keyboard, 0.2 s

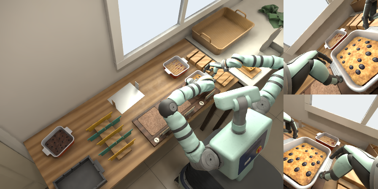R 424 1130 869, -35 89 -28, -64 -1 77, 30, tips 13 8 105, 12 64 105, 5 38 53. L 296 1129 762, 4 100 4, 64 1 -77, 29, tips 16 -9 105, 17 -65 106, 5 -37 53. Base. Camera 1217, 0 85 53, 100 0 0

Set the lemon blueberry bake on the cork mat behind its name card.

R> a2 f5 s2 e1 x15 L> a3 f6 s2 i1 x15
